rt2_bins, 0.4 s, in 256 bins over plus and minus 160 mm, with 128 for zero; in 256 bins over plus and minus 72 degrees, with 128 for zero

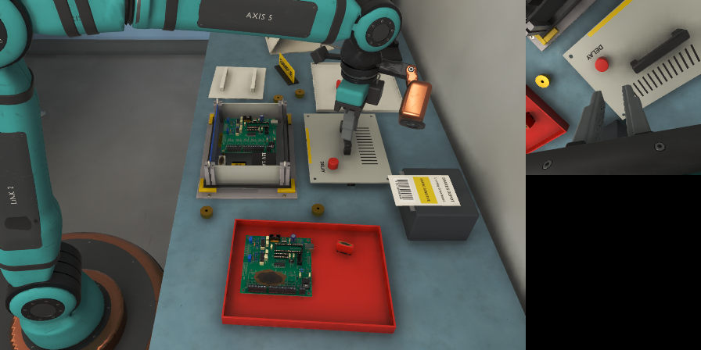R 673 238 113, 0 -1 -100, 32 95 -1, 22. Camera 582 -466 671, -8 70 -70, 99 11 0

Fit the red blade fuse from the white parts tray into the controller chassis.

0 127 215 128 128 128 123 203
